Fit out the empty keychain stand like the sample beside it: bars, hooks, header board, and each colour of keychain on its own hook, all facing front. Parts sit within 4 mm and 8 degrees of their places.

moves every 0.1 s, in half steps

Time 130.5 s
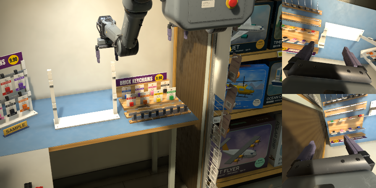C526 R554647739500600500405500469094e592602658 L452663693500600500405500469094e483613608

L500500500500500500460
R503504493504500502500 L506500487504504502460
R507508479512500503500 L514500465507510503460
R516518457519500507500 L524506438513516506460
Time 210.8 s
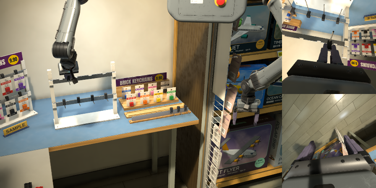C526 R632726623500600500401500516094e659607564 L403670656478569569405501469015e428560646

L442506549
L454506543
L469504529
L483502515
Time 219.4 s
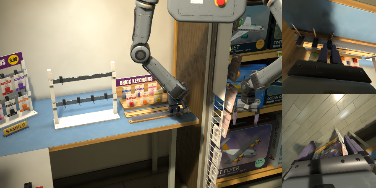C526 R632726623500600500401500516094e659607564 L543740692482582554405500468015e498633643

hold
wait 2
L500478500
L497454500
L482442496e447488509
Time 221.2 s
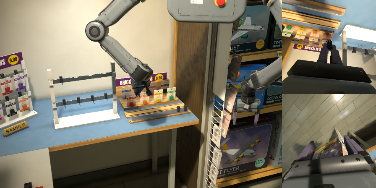C526 R632726623500600500401500516094e659608564 L490701676480577560405500468015e446603639

L407454474507500503500e449428487
L408454475e455428493
L410452474504500502500e459428505
L407452474506500501500
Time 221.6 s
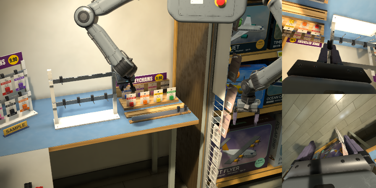C526 R632726623500600500401500516094e659608564 L469691670479574563405500468015e435586639

L408454472506500501500
L408454472504500502500
L408454472504500502500
L407452474504500502500
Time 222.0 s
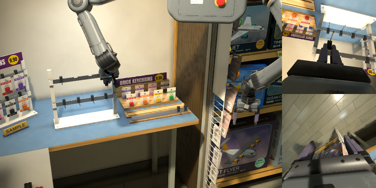C526 R632726623500600500401500516094e659608564 L449680664478572566405500468015e430571642

L408454475505500504500
L408458482506500501500
L410464491506500501500
L413476513
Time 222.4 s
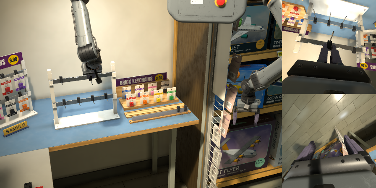C526 R632726623500600500401500516094e659608564 L431672660478570568405501469015e428561646

L423490531
L432500546
L442506549
L454506543
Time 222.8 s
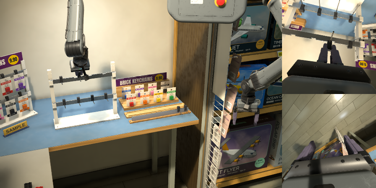C526 R632726623500600500401500516094e659608564 L413670669478569569405500469015e428556650

L468504531
L483502517
hold
hold
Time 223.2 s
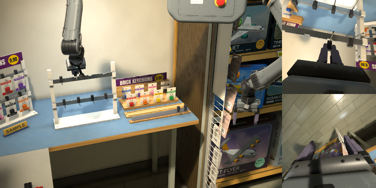C526 R632726623500600500401500516094e659608564 L409671673477569569405500469015e428555651

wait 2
L500502500
L500506500
L501510502
L501510502
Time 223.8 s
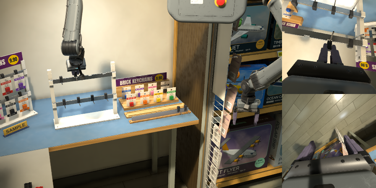C526 R632726623500600500401500516094e659608564 L409672673477569569405500469015e428556651

L500510500
L500508500
L500506500
L498504504
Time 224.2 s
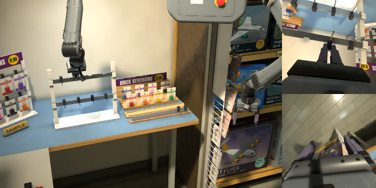C526 R632726623500600500401500516094e659608564 L409674673477569569405500469015e428557650

L499502506498498501500
L499502506492498499500
L498504504488500497500
L498504504485500493500
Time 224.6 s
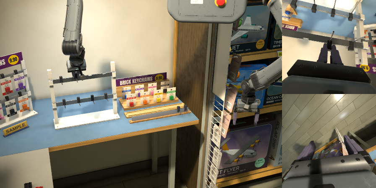C526 R632726623500600500401500516094e659608564 L408675674478573565405499468015e428554652

L498506504484500495500
L500506503484500495500
L500508503486500495500
L500508503490500497500
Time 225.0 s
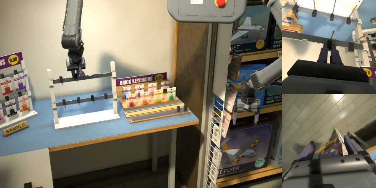C526 R632726623500600500401500516094e659608564 L408676675481581556405500468015e428548656

L501508502493500497500
L500508500494500499500
L500508500497500500500
hold
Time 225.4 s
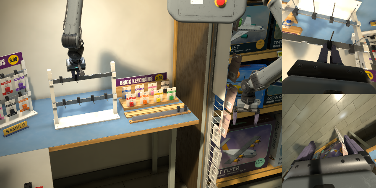C526 R632726623500600500401500516094e659608564 L408678675482583553405499468015e428548656

L500502500
hold
hold
L500502500500500500513
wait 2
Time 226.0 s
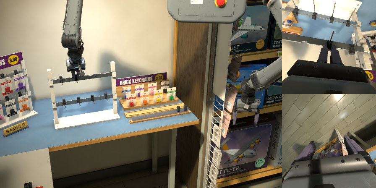C526 R632726623500600500401500516094e659608564 L408678675482583553405500468017e428548656

hold
hold
hold
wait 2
L507484485
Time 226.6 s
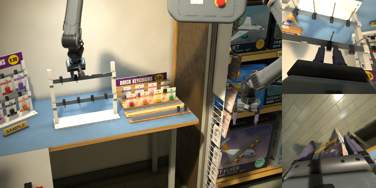C526 R632726623500600500401500516094e659608564 L408678675482583553405500468028e428548656

L517468468
L537474449
L559492435
L579506438
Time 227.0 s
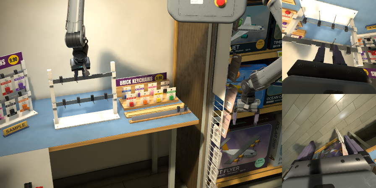C526 R632726623500600500401500516094e659608564 L418673663482583553405499468028e428547656

L589516453
L594528484
L595538508
L594542524
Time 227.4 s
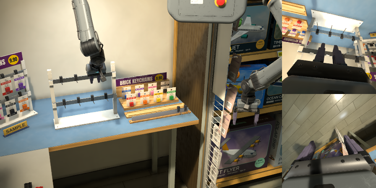C526 R632726623500600500401500516094e659608564 L439680661482583553405500468028e428556651

L592542525
L594542524
L594542524
L595542525
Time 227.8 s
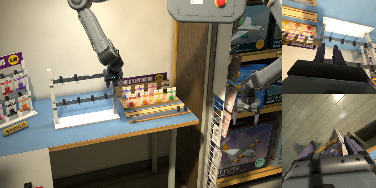C526 R632726623500600500401500516094e659608564 L460689666482583553405500468028e429570645

L594542524
L592542525e533584481
L592542525e542586482
L595542525502500499500e547586483
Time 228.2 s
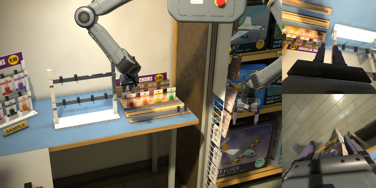C526 R632726623500600500401500516094e659608564 L478698671482583553405500468028e436588640

L594542524
L594542524
L592542525
L592542525
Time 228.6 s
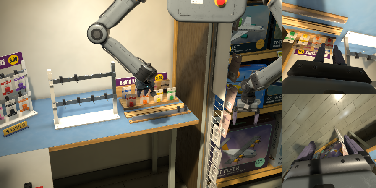C526 R632726623500600500401500516094e659608564 L501708677482582554405500468028e449606637

L594540524e576570499
L594540524e580566504
L594542524e584560503
L592542525500500500500e587552504
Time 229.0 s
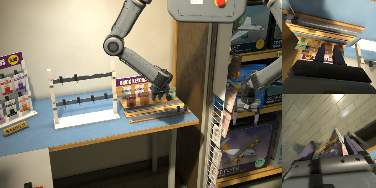C526 R632726623500600500401500516094e659608564 L522718682482582554405500468028e467621637

L592542525e589546507
L592542525e591540510
L592540525500502500500e594534511
L591538523e594528511
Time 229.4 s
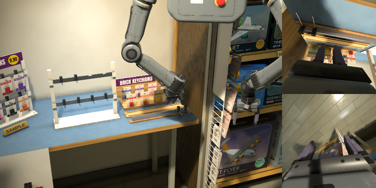C526 R632726623500600500401500516094e659607564 L542727688482582554405500469028e488630639

L582534522500500500500e590522512
L563524519
L544514513
L519506506
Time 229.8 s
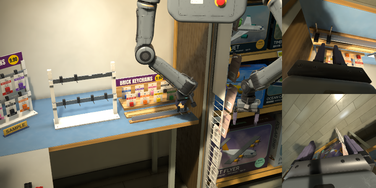C526 R632726623500600500401500516094e659608564 L555732692482582554405500468028e504634641

L506502501
hold
hold
L495520511
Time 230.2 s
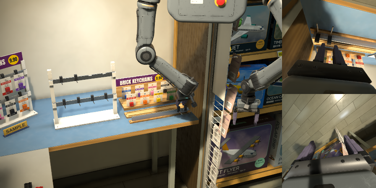C526 R632726623500600500401500516094e659608564 L555732692482582554405500469028e504634641

L494536519
L496536518
L499530508
L497518502
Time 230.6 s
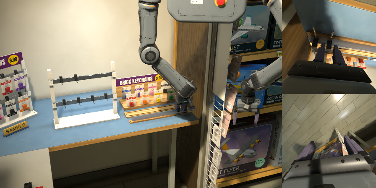C526 R632726623500600500401500516094e659608564 L554740695482582554405500469028e509634642

hold
hold
hold
L500500500500500500472
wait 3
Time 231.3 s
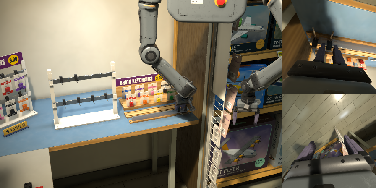C526 R632726623500600500401500516094e659608564 L554740695482582554405500469021e509634642

hold
hold
hold
hold
L500476500
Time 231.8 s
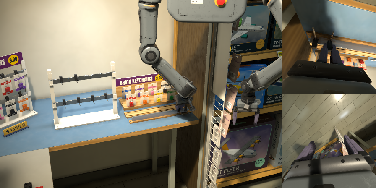C526 R632726623500600500401500516094e659608564 L554739695482582554405500469015e509634642

L497452500
L482440496502500499500e442494502
L465438489503500500500e431490503
L437440481504500502500
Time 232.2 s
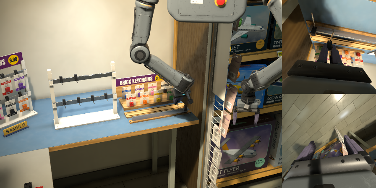C526 R632726623500600500401500516094e659607564 L549726694482582555405500469015e497633642

L415446475504500502500
L404450473506500501500
L404450473507500503500e410466491
L406448472505500504500e415462495
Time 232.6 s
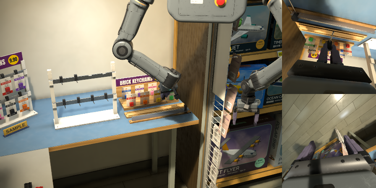C526 R632726623500600500401500516094e659608564 L529715688481580558405500469015e477627640

L406448472505500504500e417456488
L404450473507500503500e419450467
L404450473e424442446
L406448472504500502500e426434445
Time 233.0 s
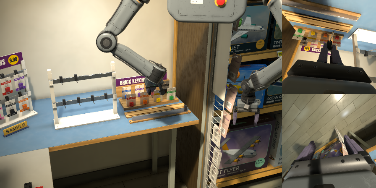C526 R632726623500600500401500516094e659608564 L508703681480578560405500469015e459615633

L407448474507500503500e431430466
L405450475507500503500e434426476
L405450475506500501500e436420490
L407448474506500501500
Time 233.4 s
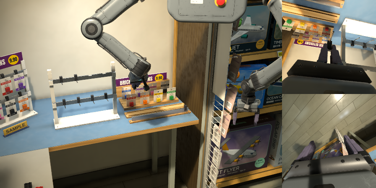C526 R632726623500600500401500516094e659608564 L487692676480575563405500469015e444598627

L407448474505500504500e447416506
L407450474505500504500e454418511
L408450472506500501500
L407450474506500501500
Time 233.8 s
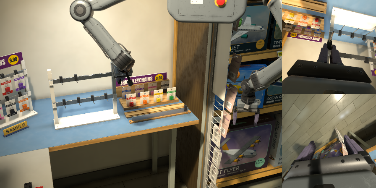C526 R632726623500600500401500516094e659608564 L466680670479572566405500469015e433580631

L407450474504498502500
L407454481505498504500
L407458491
L413472509503500500500
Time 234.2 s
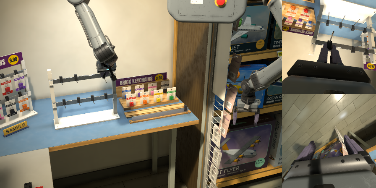C526 R632726623500600500401500516094e659608564 L446671666478570568405500469015e428564642

L419486531503500500500
L430500546
L440506551
L453506544
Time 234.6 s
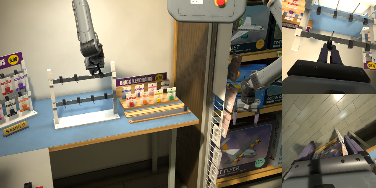C526 R632726623500600500401500516094e659608564 L431671676478569569405500469015e428557651

L466504532
L482502516
L494502505
hold
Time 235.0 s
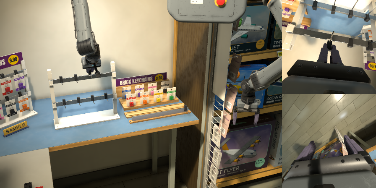C526 R632726623500600500401500516094e659608564 L428671679477569569405500469015e428554653

hold
hold
L501504502
L502508503501498502500
L502510503
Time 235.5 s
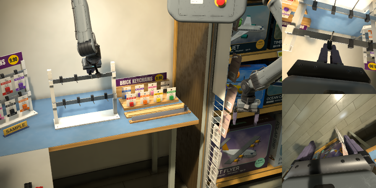C526 R632726623500600500401500516094e659608564 L428672680477569569405500468015e428556652

L501510502
L500508500
L500506500
L500504503
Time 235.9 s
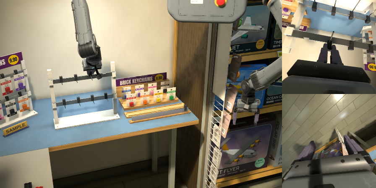C526 R632726623500600500401500516094e659608564 L428674680476569569405500468015e428557651

L499502506497500500500
L499502506490500497500
L498502504486502495500
L498504504485502493500
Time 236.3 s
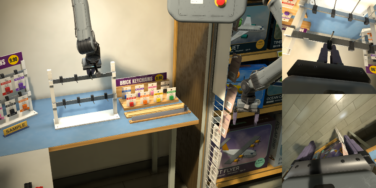C526 R632726623500600500401500516094e659608564 L428675681479574563405500469015e428553655

L498506504484500495500
L499508506485498496500
L498508504488500497500
L500508503490500497500
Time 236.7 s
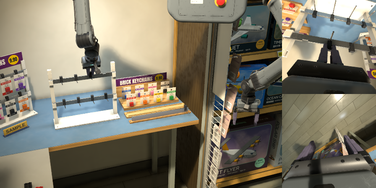C526 R632726623500600500401500516094e659608564 L427676681481581556405500468015e429548660

L498508501493500497500
L498508501
L500508500
L501504502500500500500
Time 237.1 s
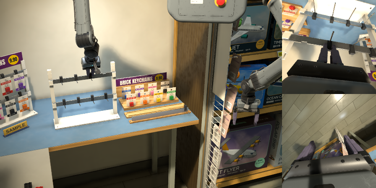C526 R632726623500600500401500516094e659608564 L427678681482583553405500468015e429547661

hold
hold
L500500500500500500513
hold
hold
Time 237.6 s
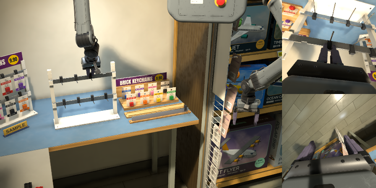C526 R632726623500600500401500516094e659608564 L427678681482583553405500468017e429547661

hold
hold
hold
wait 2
L507484485
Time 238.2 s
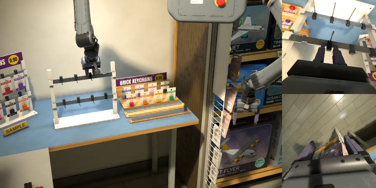C526 R632726623500600500401500516094e659608564 L427677681482583553405500468028e429547661

L519470469
L540476446
L561492434
L580508437
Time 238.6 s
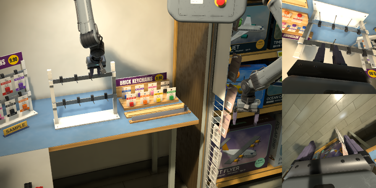C526 R632726623500600500401500516094e659608564 L438673669482583552405499468028e429548660

L590518454
L594530484
L596540510
L596546524
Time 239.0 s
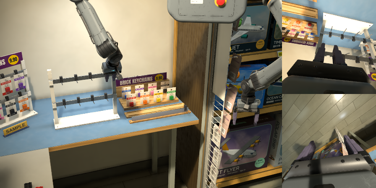C526 R632726623500600500401500516094e659608564 L459681667482583553405499468028e428562647

L596546524
L594546524
L594546524
L595546525e547598456
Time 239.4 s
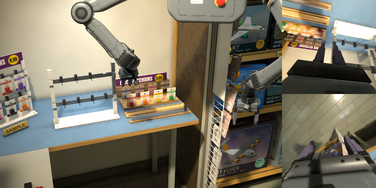C526 R632726623500600500401500516094e659608564 L480691672482583553405499468028e434582633

L595544525e557598463
L594544524502500499500e565596470
L594546521
L594546524
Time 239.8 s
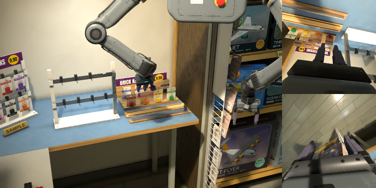C526 R632726623500600500401500516094e659608564 L501701678482583553405500468028e448603626

L595544525
L595544525
L594546524500500500500e591566503
L594546524e593558512
